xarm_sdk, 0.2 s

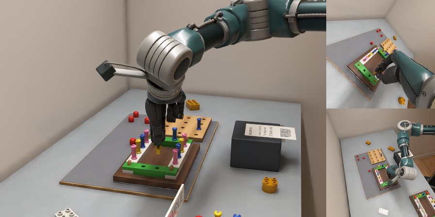R 340 -537 111, -4 -3 -100, -63 -77 5, 0, tips 15 38 124, 23 49 125, 7 55 125, -10 42 56, -22 42 51. Base. Camera 829 74 443, -60 -73 -33, -77 64 0
arm.set_servo_cartesian([340.2, -536.8, 110.6, 177.4, 0.6, -39.5])
arm.set_gripper_position(0)
arm.move_thumb(15.0, 38.3, 123.9)
arm.move_index(23.1, 49.4, 125.4)
arm.move_middle(6.8, 55.5, 125.0)
arm.move_ring(-10.5, 42.1, 56.3)
arm.move_little(-21.9, 41.6, 51.2)
base.move(0.0, 0.0, 0.0)

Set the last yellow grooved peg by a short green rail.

arm.set_servo_cartesian([344.0, -535.8, 91.9, 177.4, 0.3, -40.6])
arm.move_thumb(15.2, 45.2, 121.8)
arm.move_index(22.5, 47.1, 124.0)
arm.move_middle(6.1, 51.6, 123.4)
arm.move_ring(-10.2, 42.0, 56.4)
arm.move_little(-21.2, 40.8, 51.8)
